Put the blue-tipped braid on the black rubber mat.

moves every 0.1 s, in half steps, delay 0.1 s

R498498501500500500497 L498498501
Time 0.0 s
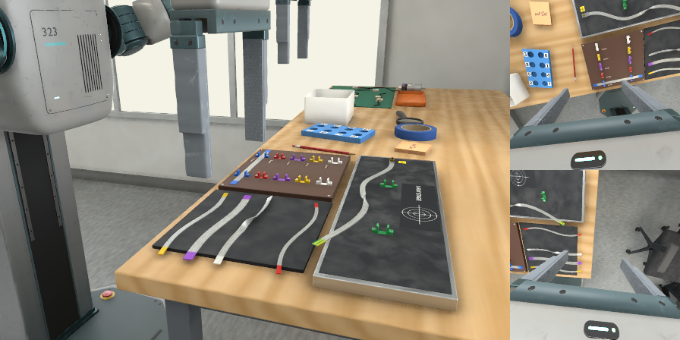C519 R496536364500600500462500408128e413480348 L525523503500600500462500408128e509468586

R497500508500502500500
R496502520500508500491
R496506542500516500500
R496510564500524500489
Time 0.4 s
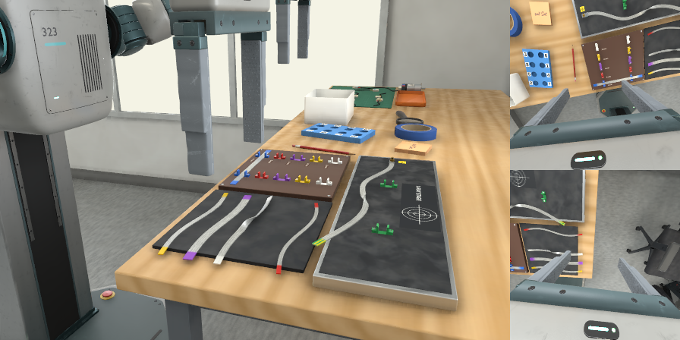C519 R496536365500600500459500409116e413480348 L525523503500600500462500408128e509468586

R494514588500534500500
R493518604500540500488
R493520613500544500500
R492522618500546500489e536492522
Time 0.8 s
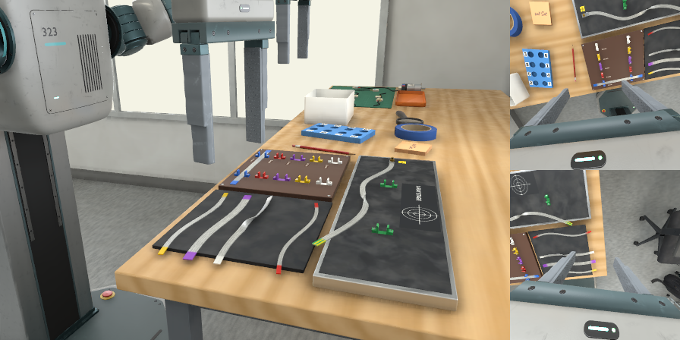C519 R496539380500600500442500419093e416480350 L525523503500600500462500408128e509468586

R492522618502548499500e540488527
R492522618502548499489
R492522618502548499500
R492522618502548499488
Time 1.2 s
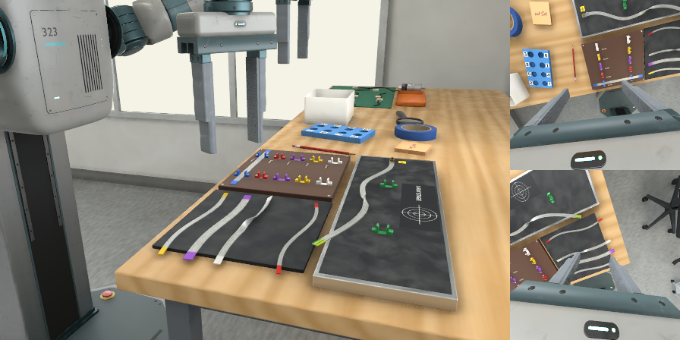C519 R495543400500600499422500438071e422478354 L525523503500600500462500408128e509468586

R492522618502546499500
R492522618503546501489e556490546
R492522618503548501500
R492522618500548500488
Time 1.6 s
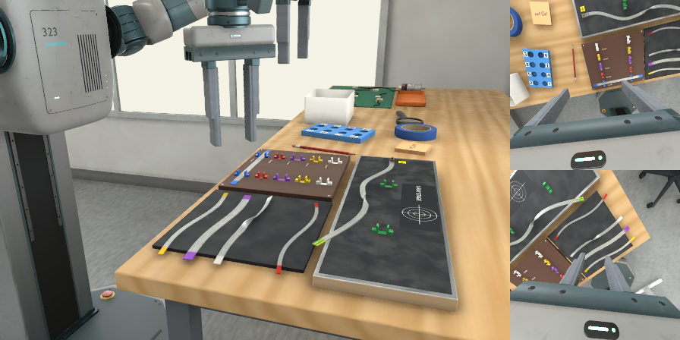C519 R494547420500600500408500461048e431476360 L525523503500600500462500408128e509468586

R492524618500548500500
R493526617502546499494
R493532613502548499500e561494568
R492542609502548499500
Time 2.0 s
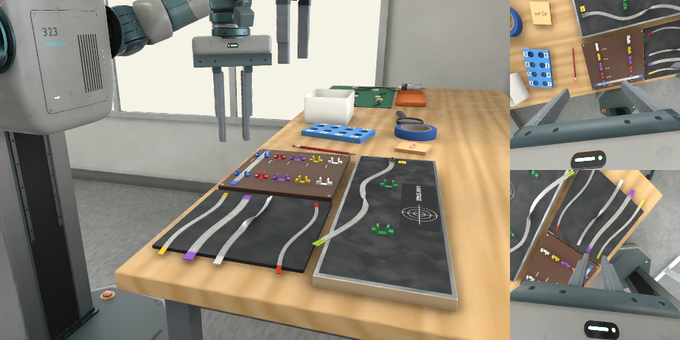C519 R493552442500600499400500492031e444474374 L525523504500600500462500408128e509468586

R493556597502546499500
R493570584502544499500
R494576561502540499500
R495574540502536499500
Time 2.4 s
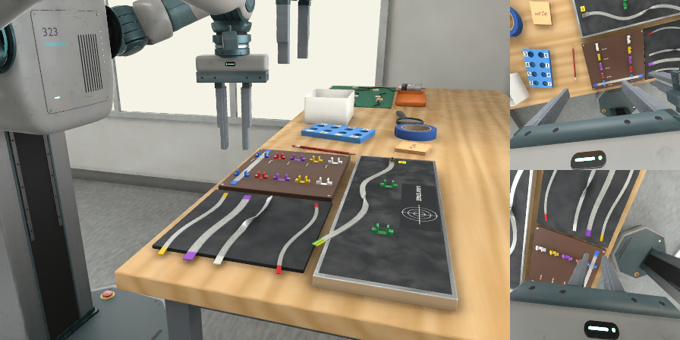C519 R492563457500600499402500518031e453477384 L525523504500600500462500408128e509468586

R497560521502528499500
R495544509500520500500
R496526502
hold
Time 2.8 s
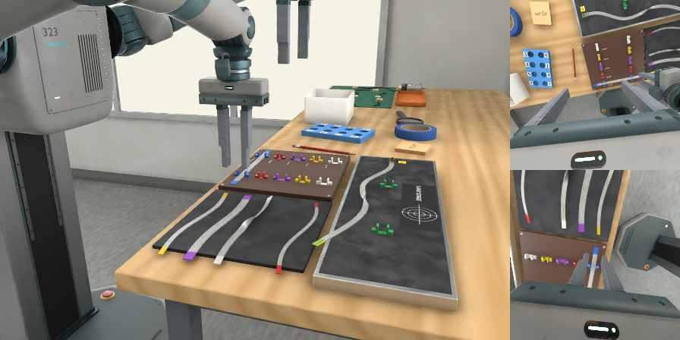C519 R492572460500600500405500531031e456481387 L525523504500600500462500408128e509468586

R497504499
hold
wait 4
R496496497
hold
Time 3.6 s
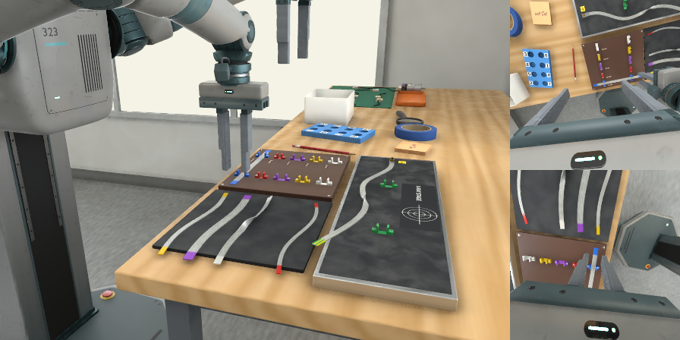C519 R492573460500600500405500532031e456482387 L525523504500600500462500408128e509468586

hold
hold
R497498499502500499495
R497502499
R497506499
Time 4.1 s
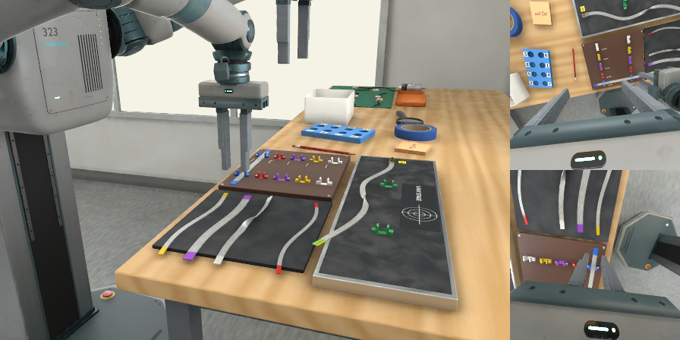C519 R492573460500600500405500532026e456482386 L525523504500600500462500408128e509468586

R496510500
R498512501499502498500
R498514501
R498514501
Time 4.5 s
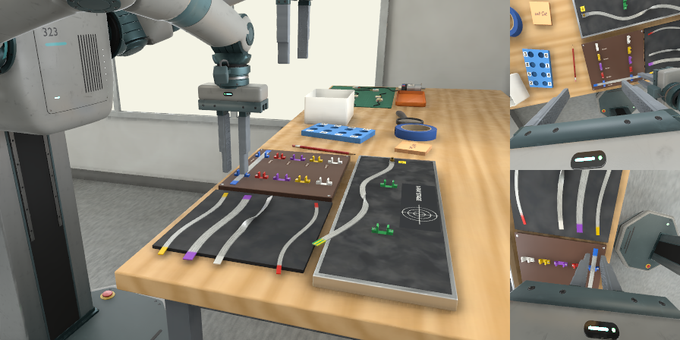C519 R492574460500600500405500532026e456483386 L525523504500600500462500408128e509468586

R497512499
R497512499
R497512499
R497514499
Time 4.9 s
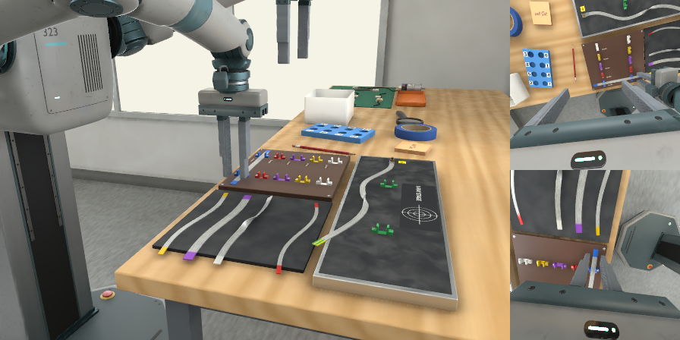C519 R492577460500600500406501533026e457485387 L525523504500600500462500408128e509468586

R497514499
R497514499
R497512499
R497498499
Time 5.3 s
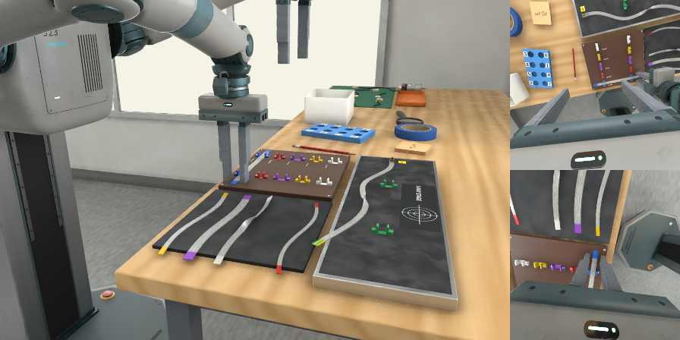C519 R492579460501600500406501533025e457486387 L525523504500600500462500408128e509468586

hold
hold
hold
hold
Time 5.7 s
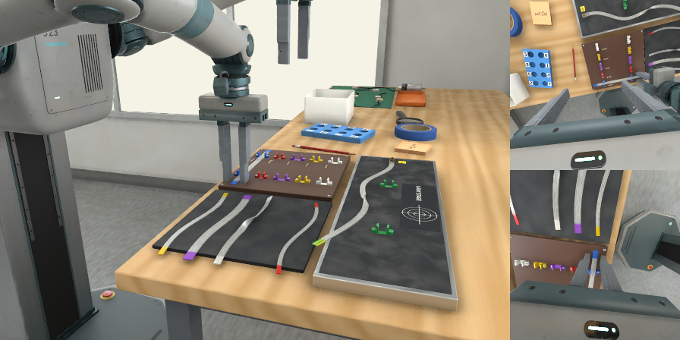C519 R492579460500600500406500533025e457486387 L525523504500600500462500408128e509468586

hold
R497498499500500500475
hold
hold
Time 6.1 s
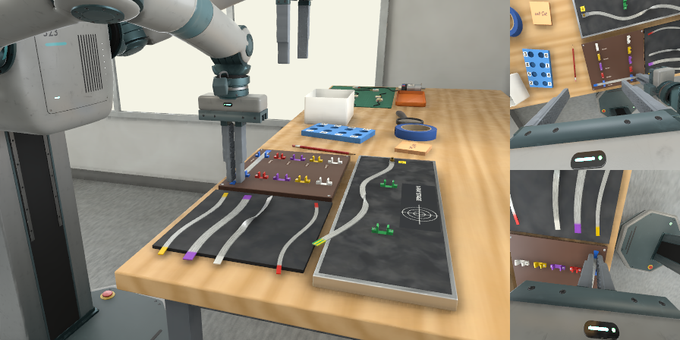C519 R492579460500600500406500533006e457486387 L525523504500600500462500408128e509468586

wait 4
R499480498
R499456498
R499418498
R497388499
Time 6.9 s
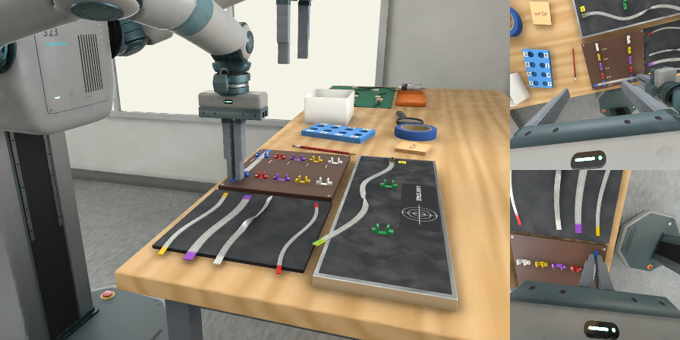C519 R492576460500600500406500533006e457484386 L525523504500600500462500408128e509468586

R497366499
R496358500e474424502
R496356500e471420505
R497358499e470422508
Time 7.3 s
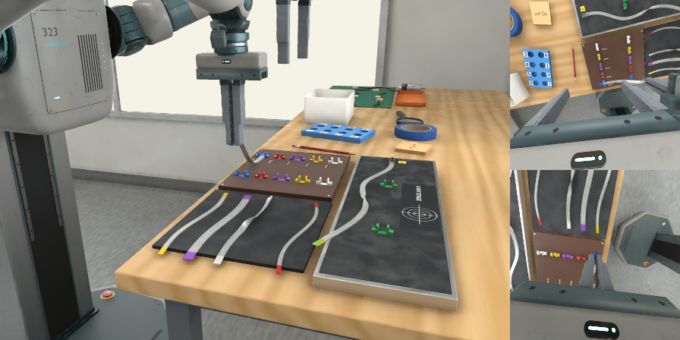C519 R492556460501600500406501533006e453473386 L525523504500600500462500408128e509468586

R497364499
R497376499
R497396499
R497416499
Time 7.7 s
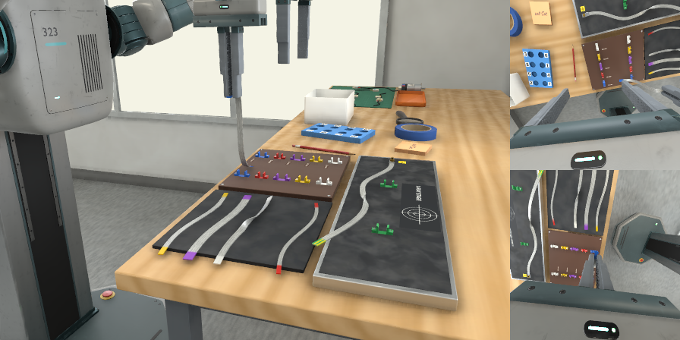C519 R492533460501600500405501533006e448460387 L525523504500600500462500408128e509468586

R497440499
R497460499
R496478497
hold
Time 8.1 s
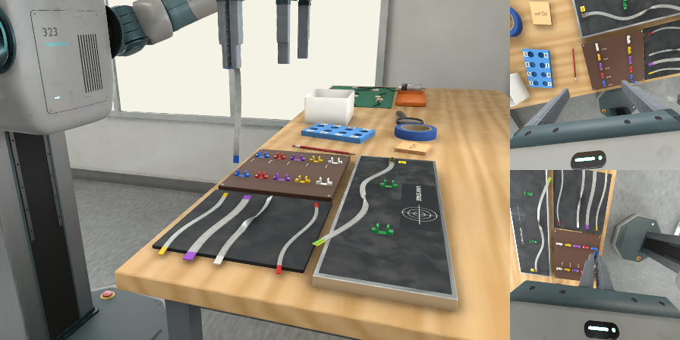C519 R492521460500600500405500533006e446455388 L525523504500600500462500408128e509468586

hold
hold
hold
hold
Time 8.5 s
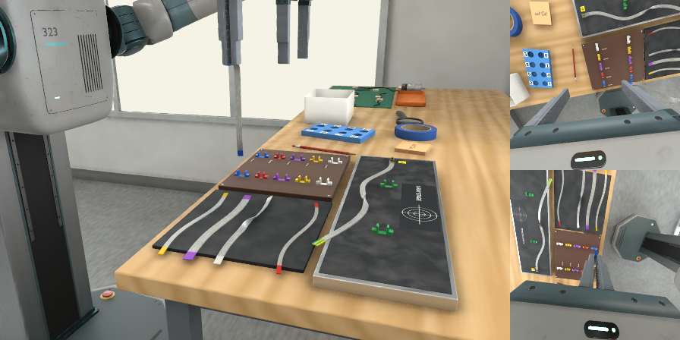C519 R492520460500600500406500533006e445454389 L525523504500600500462500408128e509468586

hold
hold
hold
hold
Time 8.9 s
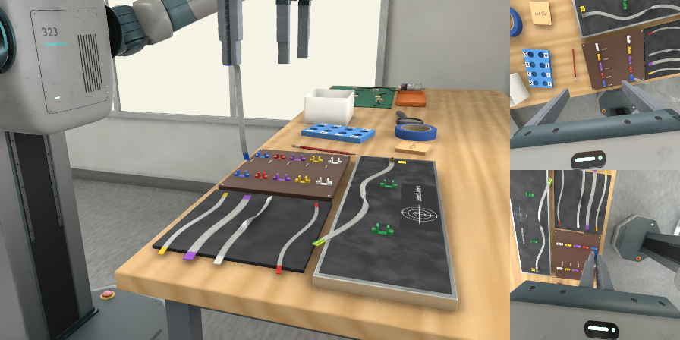C519 R492520460500600500406500533006e445454388 L525523504500600500462500408128e509468586

hold
hold
hold
hold
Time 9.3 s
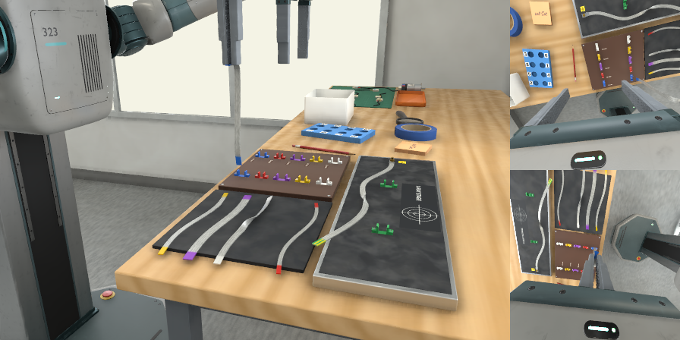C519 R492520460500600500406500533006e445455388 L525523504500600500462500408128e509468586

hold
R501498497
R507498492
R516498483
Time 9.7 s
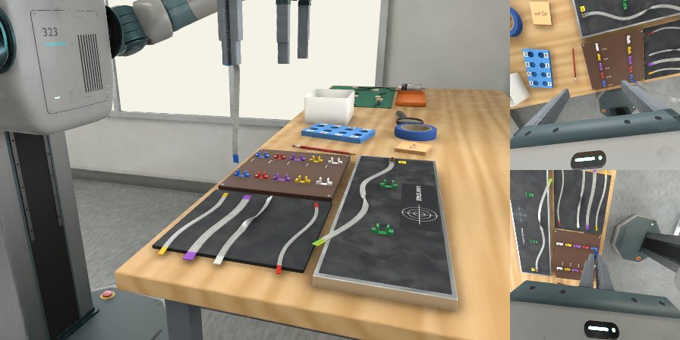C519 R492520460500600500406500533006e445455388 L525523504500600500462500408128e509468586

R525498474
R537498462
R546498453
R556498446e505518493
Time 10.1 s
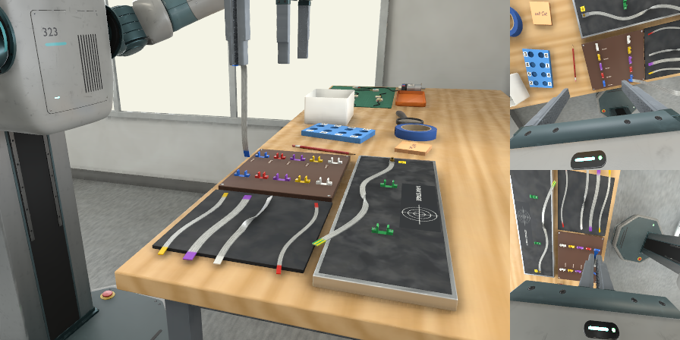C519 R497520455500600500405500533006e446457387 L525523504500600500462500408128e509468586

R563498442e507518496
R564500439e511518499
R562500440e513522500
R551508441e511524495
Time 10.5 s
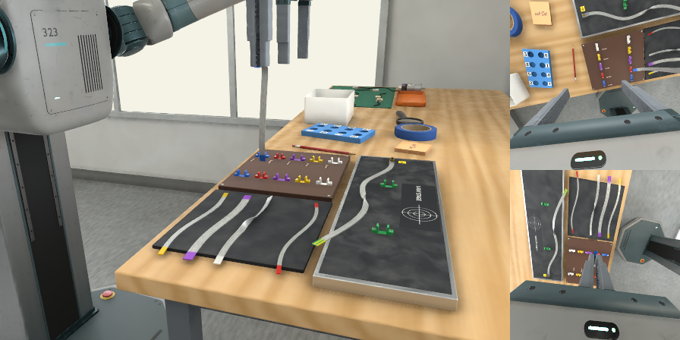C519 R507520447500600500406500533006e447459386 L525523504500600500462500408128e509468586

R540520440e505528487
R523542433e497534470
R508562427e489542456
R492576421500498500500e481548444
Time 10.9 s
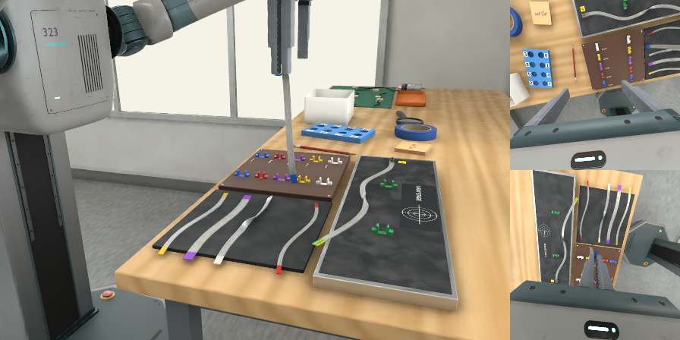C519 R515523436500600500406500533006e447463384 L525523504500600500462500408128e509468586

R483586421
R477590422
R474592426
R473592424
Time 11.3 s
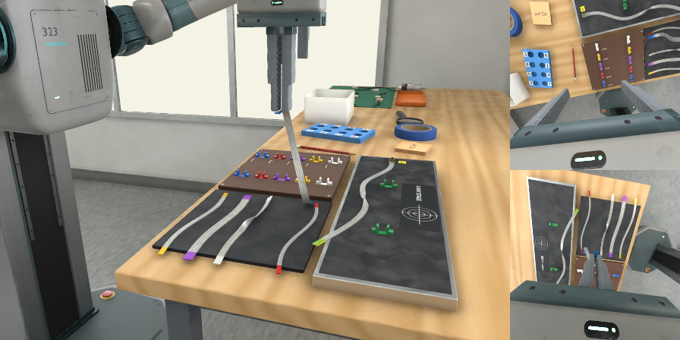C519 R513537423500600500405500532006e443471374 L525523503500600500462500408128e509468586

R475590423
R476588420
R478588419
R478588419e466548459
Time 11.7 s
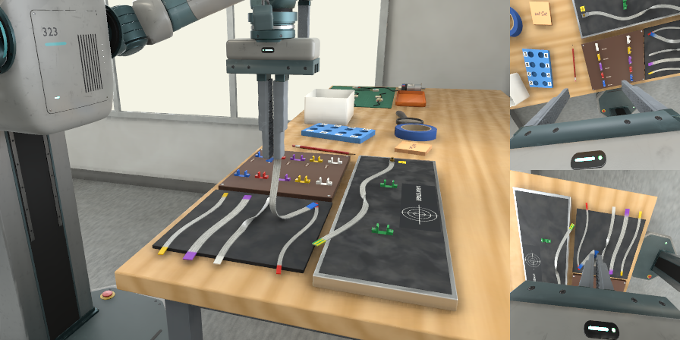C519 R509553410500600500405500532006e437481364 L525523503500600500462500408128e509468586

R479586421
R480580423
R481574429
R483564439
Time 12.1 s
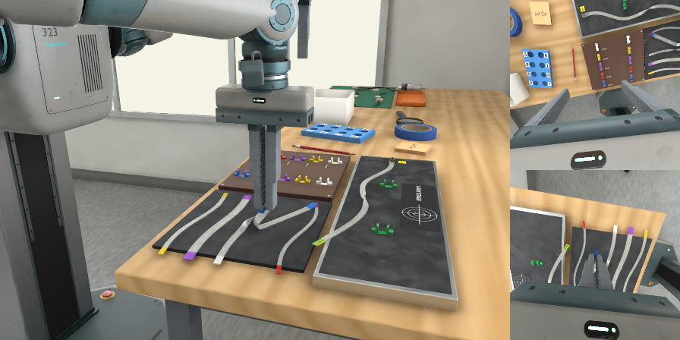C519 R506568397500600500405500532006e431489357 L525523503500600500462500408128e509468586

R485552452
R488538468
R492526479
R495512489
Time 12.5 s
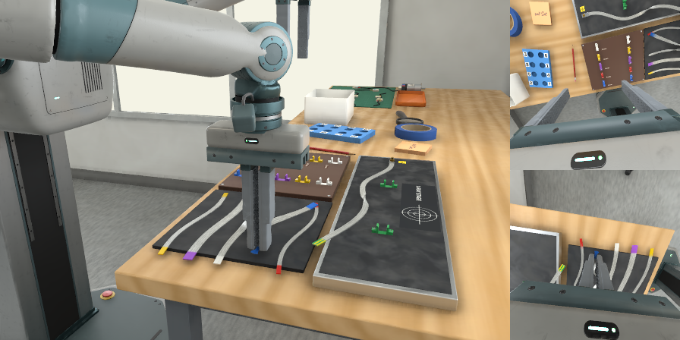C519 R503579387500600500405500532006e426495353 L525523503500600500462500408128e509468586

R497504495
hold
hold
hold
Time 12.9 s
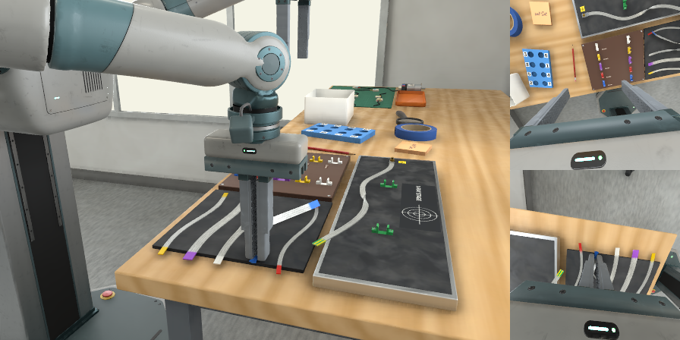C519 R503580386500600500405500532006e426496353 L525523503500600500462500408128e509468586

hold
hold
R499498503
hold
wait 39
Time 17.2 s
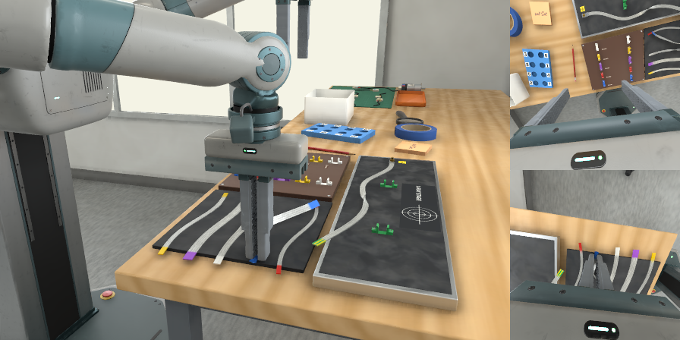C519 R503580386500600500405500532006e426496353 L525523503500600500462500408128e509468586

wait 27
R498484501
R499466503
R503434510
R510410520
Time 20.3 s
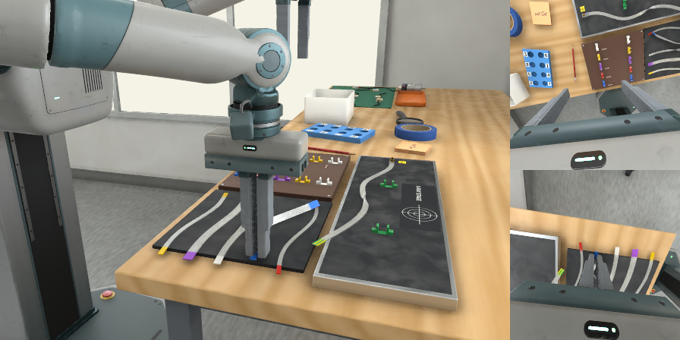C519 R503577386500600500405500532006e426494353 L525523503500600500462500408128e509468586

R522396540e528446529
R533394557
R542398571
R545402578
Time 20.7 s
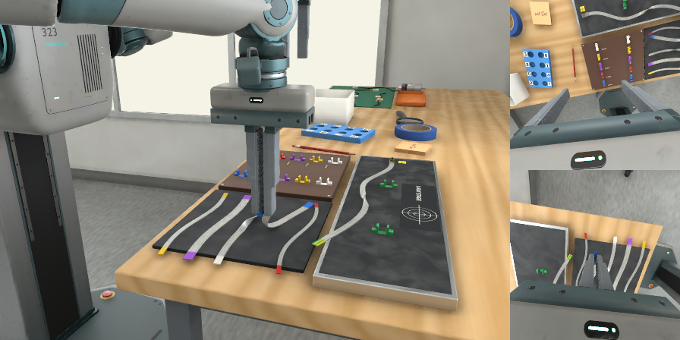C519 R506563392500600500405500532006e429486356 L525523503500600500462500408128e509468586

R547404582
R547406582
R548404583
R547406582
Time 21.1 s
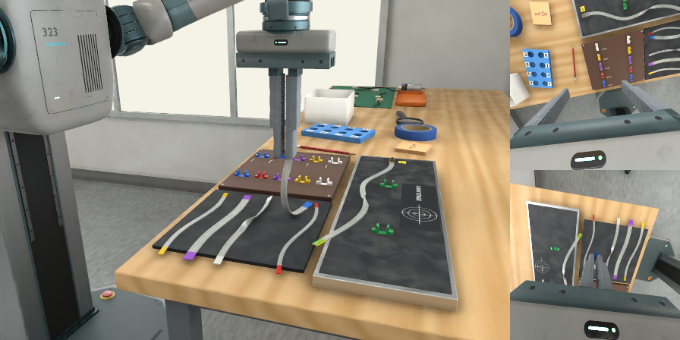C519 R515546405500600500405500532006e439478366 L525523503500600500462500408128e509468586

R544410574
R536416565e540458572
R526424547e529462559
R516434532e521468547
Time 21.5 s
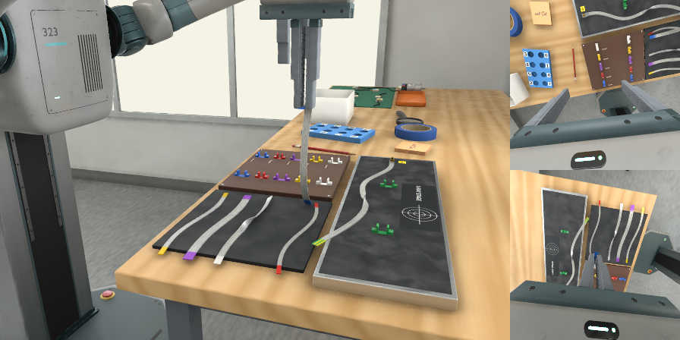C519 R523530419500600500405500532006e448469381 L525523504500600500462500408128e509468586

R509448518
R504464507
R501478502
R498490501
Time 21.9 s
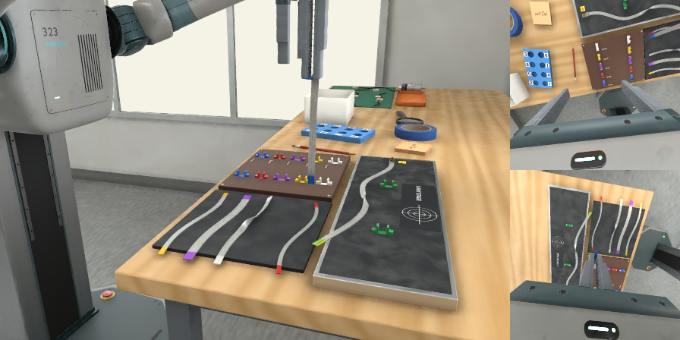C519 R526521422500600500405500532006e449465385 L525523504500600500462500408128e509468586

hold
hold
hold
hold
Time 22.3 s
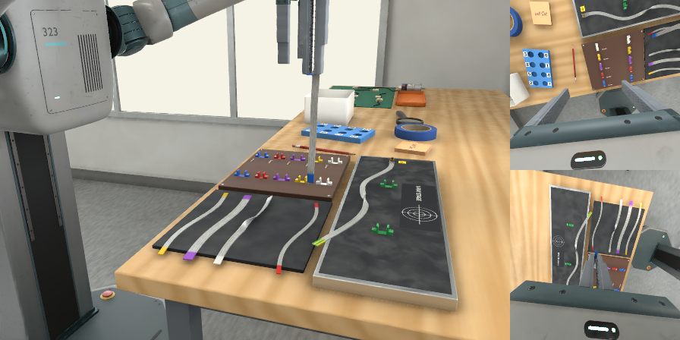C519 R526521422500600500405500532006e449465386 L525523504500600500462500408128e509468586

R496498497
hold
R496498497
hold
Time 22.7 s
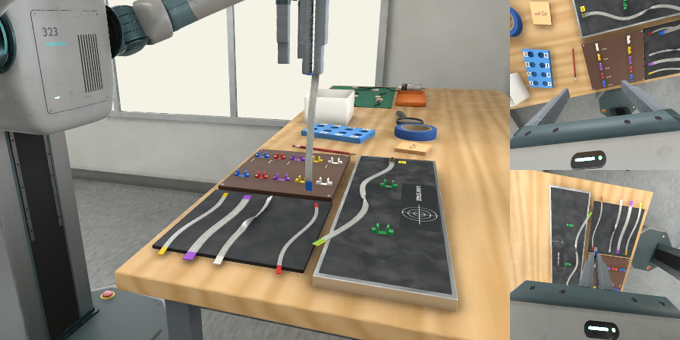C519 R526521422500600500405500532006e449465385 L525523504500600500462500408128e509468586

hold
hold
hold
hold
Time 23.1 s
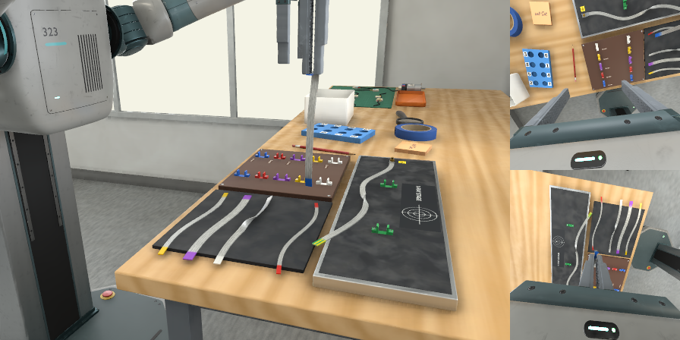C519 R526521422500600500405500532006e449465385 L525523504500600500462500408128e509468586

hold
hold
hold
hold
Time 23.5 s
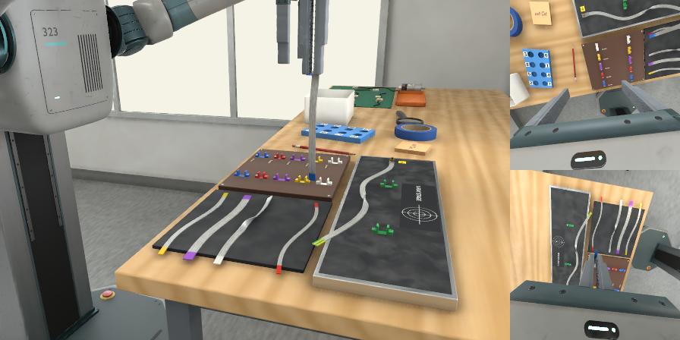C519 R526521422500600500405500532006e449465385 L525523504500600500462500408128e509468586

hold
hold
hold
hold
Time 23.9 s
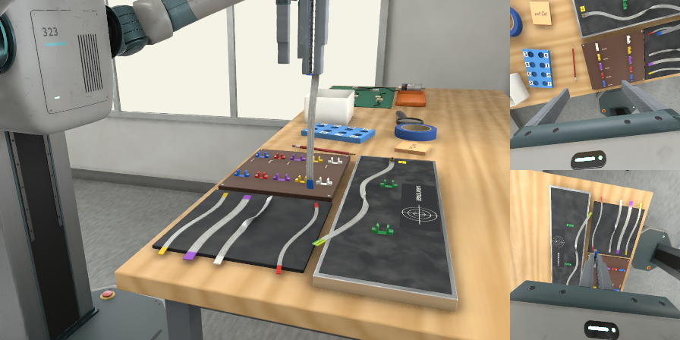C519 R526521422500600500405500532006e449465385 L525523504500600500462500408128e509468586

hold
hold
hold
hold
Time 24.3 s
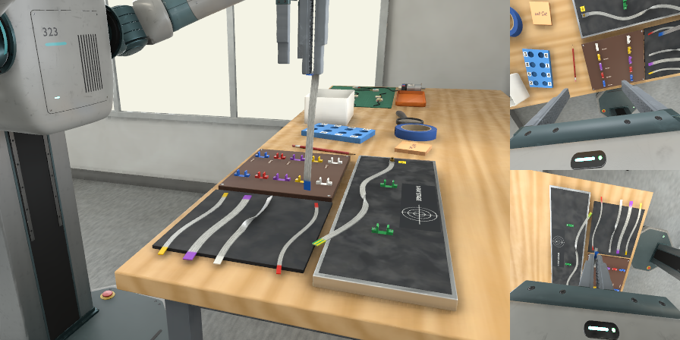C519 R526521422500600500405500532006e449465385 L525523504500600500462500408128e509468586

hold
hold
hold
hold
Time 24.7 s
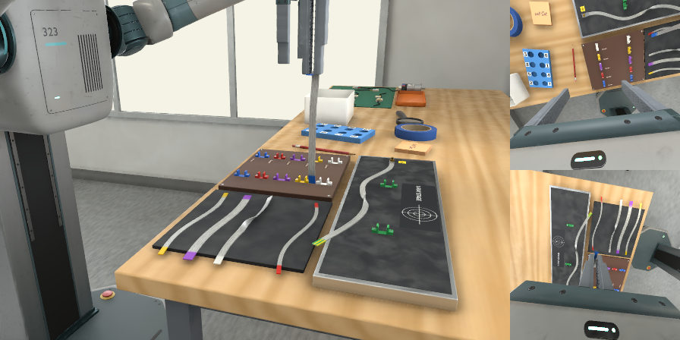C519 R526521422500600500405500532006e449465385 L525523504500600500462500408128e509468586

hold
hold
hold
hold
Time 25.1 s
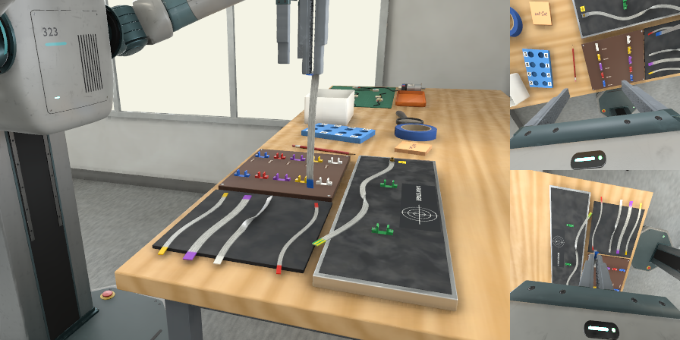C519 R526521422500600500405500532006e449465385 L525523504500600500462500408128e509468586

hold
hold
hold
hold
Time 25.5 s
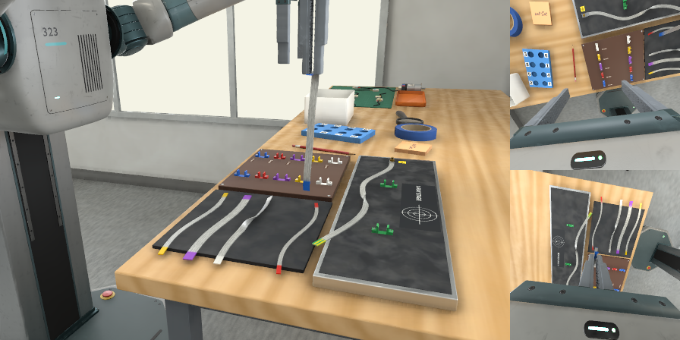C519 R526521422500600500405500532006e449465385 L525523504500600500462500408128e509468586

hold
hold
hold
hold
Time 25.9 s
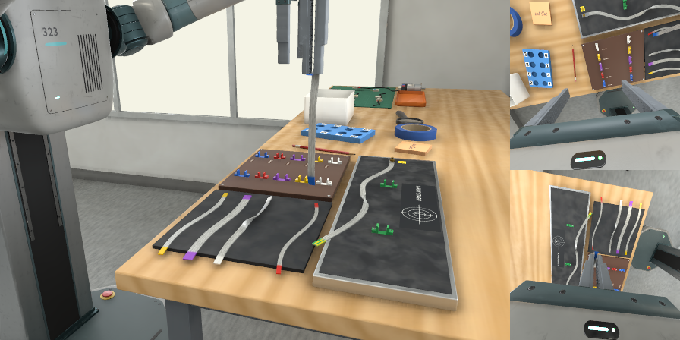C519 R526521422500600500405500532006e449465385 L525523504500600500462500408128e509468586

hold
hold
hold
hold
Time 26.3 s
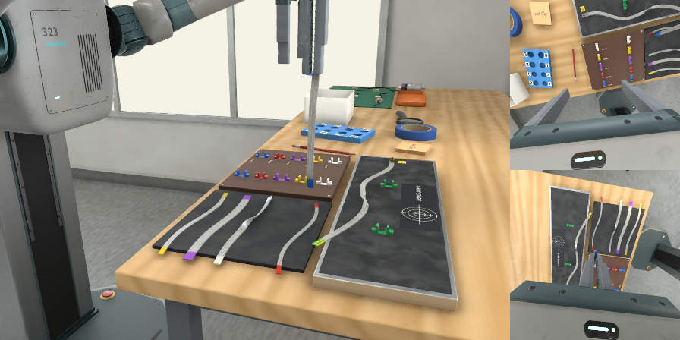C519 R526521422500600500405500532006e449465385 L525523504500600500462500408128e509468586

hold
hold
hold
hold
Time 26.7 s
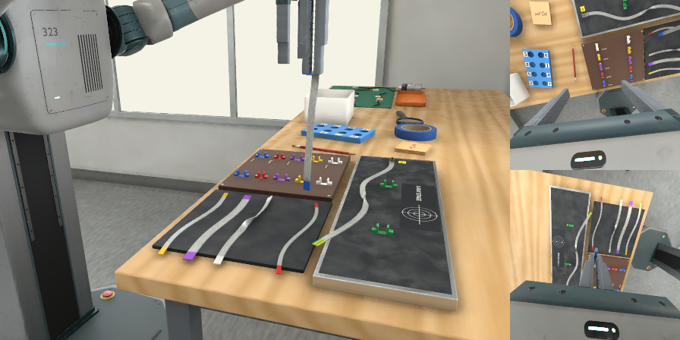C519 R526521422500600500405500532006e449465385 L525523504500600500462500408128e509468586

hold
hold
hold
hold
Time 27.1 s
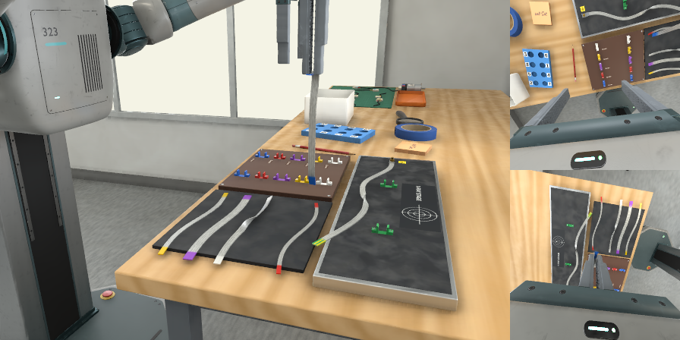C519 R526521422500600500405500532006e449465385 L525523504500600500462500408128e509468586

R495498503
R492498511
R490498521
R487498529
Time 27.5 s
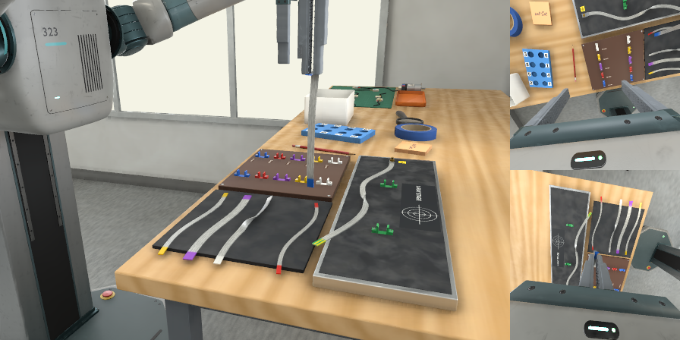C519 R525521423500600500405500532006e449465385 L525523504500600500462500408128e509468586

R486498536
R485500537
R481510529502500499500
R478524515
